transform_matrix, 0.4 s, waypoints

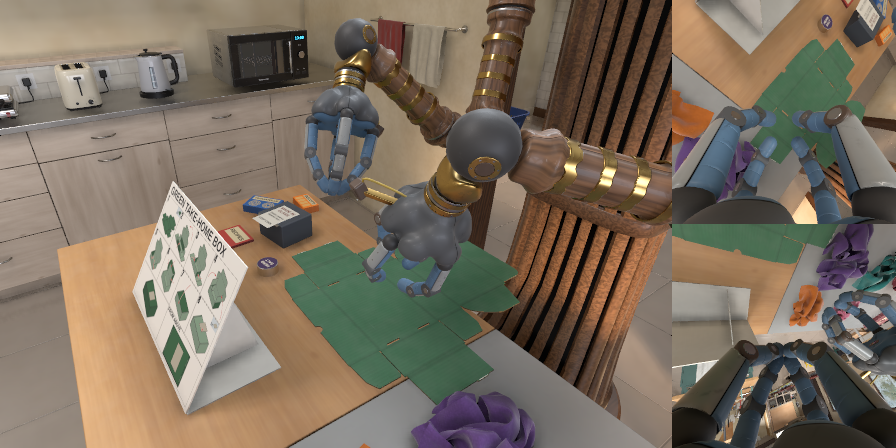R 721 -58 1155, 47 45 -76, 32 72 62, 5, tips 0 -13 179, 12 -1 179, 0 11 179, -11 -1 179. L 706 108 1066, 0 -47 -88, 1 -88 47, 40, tips 0 30 179, 29 0 179, 0 -29 179, -29 0 179. Base. Camera 1096 554 1487, -46 -74 -50, -85 53 -1
right matrix: -0.825 0.320 0.466 0.721 0.532 0.719 0.447 -0.058 -0.192 0.617 -0.763 1.155; gripper: 0.005; thumb: 0.000 -0.013 0.179; index: 0.012 -0.001 0.179; middle: 0.000 0.011 0.179; ring: -0.011 -0.001 0.179
left matrix: 1.000 0.006 0.004 0.706 0.007 -0.882 -0.472 0.108 0.001 0.472 -0.882 1.066; gripper: 0.040; thumb: 0.000 0.030 0.179; index: 0.029 0.000 0.179; middle: 0.000 -0.029 0.179; ring: -0.029 0.000 0.179
base: 0.000 0.000 0.000

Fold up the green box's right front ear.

right matrix: -0.782 0.471 0.408 0.719 0.615 0.690 0.381 -0.049 -0.102 0.549 -0.830 1.097; gripper: 0.000; thumb: 0.000 -0.010 0.177; index: 0.007 -0.002 0.177; middle: 0.001 0.007 0.176; ring: -0.007 -0.002 0.176
left matrix: 1.000 0.006 0.003 0.706 0.007 -0.882 -0.472 0.108 0.000 0.472 -0.882 1.066; index: 0.030 0.000 0.179; middle: 0.000 -0.030 0.179; ring: -0.030 0.000 0.179
